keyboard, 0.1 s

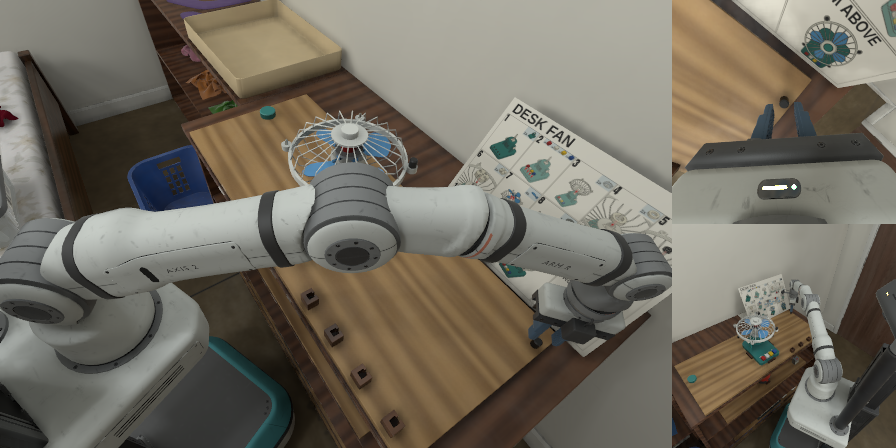R 387 612 252, -1 100 0, 96 1 -29, 29. Base. Camera 674, 2 78 63, 100 -3 0

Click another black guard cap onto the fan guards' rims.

-
